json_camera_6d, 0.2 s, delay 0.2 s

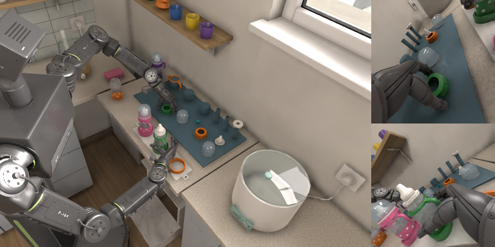R -102 83 1245, -44 -56 70, 90 -28 34, 81, tips 13 -9 104, 18 88 105, 3 87 105, -10 88 102, -23 86 87. L -97 -75 1466, -5 69 72, -92 -31 23, 69, tips 13 2 105, 20 -80 106, 6 -80 106, -9 -34 55, -18 -33 50. Base. Camera 1028, 5 -69 -72
{"right": {"position": [-0.102, 0.083, 1.245], "rotation": [-0.009, -0.780, -0.625, 0.897, -0.283, 0.340], "gripper": 0.081, "thumb": [0.013, -0.009, 0.104], "index": [0.018, 0.088, 0.105], "middle": [0.003, 0.087, 0.105], "ring": [-0.010, 0.088, 0.102], "little": [-0.023, 0.086, 0.087]}, "left": {"position": [-0.097, -0.075, 1.466], "rotation": [-0.384, 0.649, -0.656, -0.922, -0.310, 0.232], "gripper": 0.069, "thumb": [0.013, 0.002, 0.105], "index": [0.020, -0.080, 0.106], "middle": [0.006, -0.080, 0.106], "ring": [-0.009, -0.034, 0.055], "little": [-0.018, -0.033, 0.050]}, "base": [0.000, 0.000, 0.000]}

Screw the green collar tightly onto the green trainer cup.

{"right": {"position": [-0.110, 0.071, 1.255], "rotation": [-0.010, -0.781, -0.624, 0.897, -0.282, 0.339], "gripper": 0.081, "thumb": [0.013, -0.009, 0.103], "index": [0.018, 0.088, 0.105], "middle": [0.003, 0.088, 0.105], "ring": [-0.010, 0.088, 0.102], "little": [-0.024, 0.086, 0.087]}, "left": {"position": [-0.097, -0.075, 1.465], "rotation": [-0.384, 0.650, -0.655, -0.922, -0.311, 0.232], "gripper": 0.069, "thumb": [0.013, 0.002, 0.105], "index": [0.020, -0.080, 0.106], "middle": [0.006, -0.079, 0.106], "ring": [-0.009, -0.034, 0.055], "little": [-0.018, -0.033, 0.050]}, "base": [0.000, 0.000, 0.000]}
